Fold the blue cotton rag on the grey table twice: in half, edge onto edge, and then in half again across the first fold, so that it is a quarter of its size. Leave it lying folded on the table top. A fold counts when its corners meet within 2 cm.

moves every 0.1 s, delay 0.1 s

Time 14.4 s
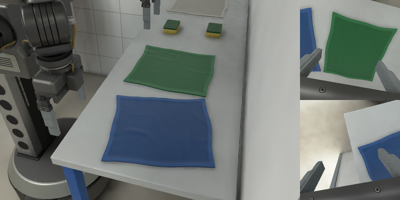C540 R455608367500600500528500596110e392534375 L503600476500600500528500596110e455524531

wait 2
R498499498
R496498495500499499500
R493497492500498498500
R491497489500497497500
R488496486499496497500e481499496
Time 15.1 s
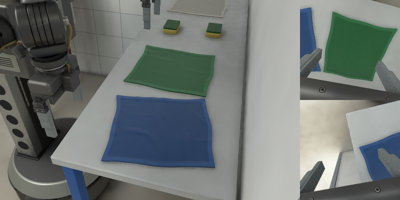C540 R453607365502600500526499597110e390534375 L503600476500600500528500596110e455524531

R485495483499495496500e477499496
R482495481499494495500e473501495
R480496479500493495500e470504493
R477497477499492494500e467506493
R476499476499491494500e464508492
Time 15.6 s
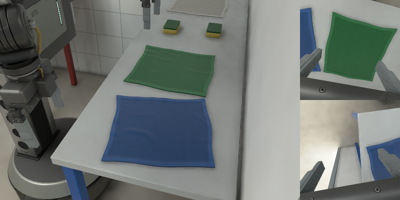C540 R445605356509600500516499599110e378534372 L503600476500600500528500596110e455524531

R474502477499490493500e462511491
R473504477498489493500e461514491
R472507477498487492500e460518490
R474511479497486492500
R476515481497485492500
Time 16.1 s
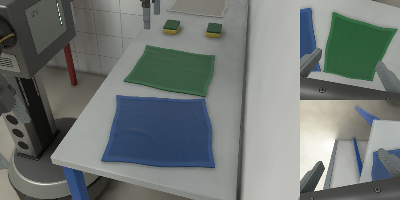C540 R432607345522597501497500600110e359541368 L503600476500600500528500596110e455524531

R478519483496484492500
R481521486496482492500
R486525490495480491500
R492528494495478491500
R498530498494477491500e482540488
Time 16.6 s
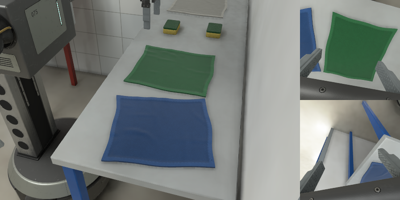C540 R423617338537593503467510594110e342557362 L503600476500600500528500596110e455524531

R505530502493475491500e487543487
R512529506492474490500e493543487
R519529510491472490500e500544486
R525526514489471490500e506542486
R530522518488470489500e512539487
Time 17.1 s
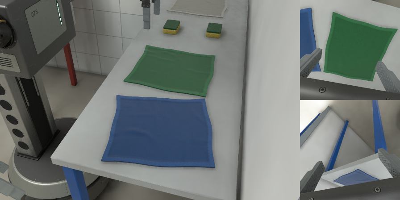C540 R428632340549587511433529569110e336577356 L503600476500600500528500596110e455524531

R534518522486469489500e518535488
R537514524485468489500e523531488 L500500501
R538510526483468489500e526527488
R538506527483468490500e529521490
R536503527481469491500
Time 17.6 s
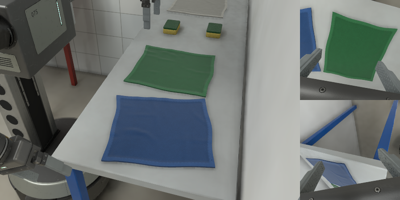C540 R445640351556581518417554516110e345594349 L503600476500600500528500596110e455524531

R532501527481470492500
R529499526480470492500e531504494 Le501500500
R526496523479470493500e529499496
R524494522477470494500e530493497
R522493520477471495500e530491498
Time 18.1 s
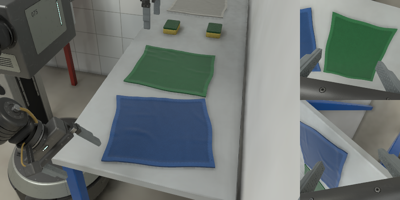C540 R460640363556580520432559456110e360599346 L503600476500600500528500596110e455524531

R517493516479475497500e525487499
R515492513479476497500e524486500
R513490511480478497500e522486501
R511490509480479498500e519485501
R509489507482481498500e517483503
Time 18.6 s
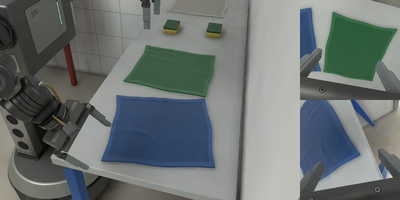C540 R468636370553583513463538415110e374593345 L503600476500600500528500596110e455524531

R507489504483483499500e512483502
R506490503484485499500e512484503
R505491502486487499500e509485503
R504491501488489499500e507487503
R503492500490491500500e507489503
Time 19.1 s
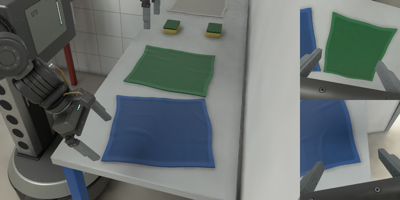C540 R471631372552585504488512401110e380585347 L503600476500600500528500596110e455524531

R502494500491493500500e504490502
R501495500493495500500
R501496500496497500500
R500498500498498500500
hold
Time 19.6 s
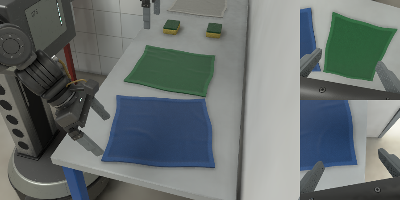C540 R472628372552585499498500400110e382581348 L503600477500600500528500596110e455524531

hold
hold
R500500500500500500460 L497501495499487497460
R500500500500500500460 L493502489497472494460
R500501500500500499460e497496501 L490506483494460492460
R500501500500500499460e495496500 L488510480492455492460
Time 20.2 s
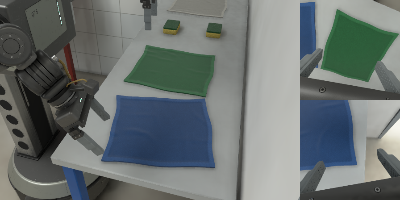C540 R472628372552585499499500400099e382581348 L502601474504600499511501599100e455524532

R500502501500500498460 L487514478489453492460
R500503501500500499463 L486517477487452493466
R500505500500500499500 L486520476485453494500
R500505500 L485523475483453496500
R500506500500501499500 L485525474481454497500e512513490
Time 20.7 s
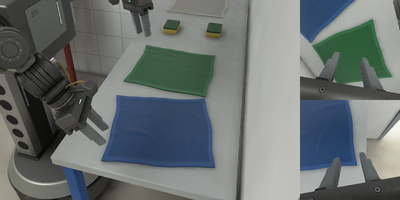C540 R472630372554584499499500400034e381580347 L495608464521597490439521576038e459527532

R500506500500501498500 L485527474479454499500e511515487
R500507500 L484529474477455501500e512518484
R500508500 L484531474475456502500e512521482
R501509501500500499500 L484533473473457504500
R500511500 L485534474473459505500
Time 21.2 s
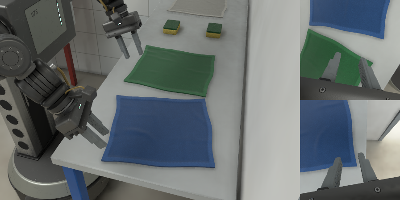C540 R472633371556583499498500400034e379583347 L487622451535591477407536502037e465535525

R500514500500500499500 L484536474472461507500
R500516500500500499500 L484537475472463508500
R500518500500500499500 L487533479475469508500
R500517500 L490528484480476507500
R499512500500500499500 L494516491488487504500
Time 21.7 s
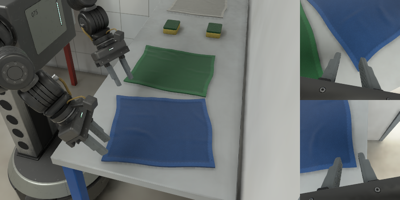C540 R472640371557582499498500400034e378586346 L480639439544582463425510434037e470550512

L498507497495495502500
R500500501
hold
L500499500500500500500
L500499500
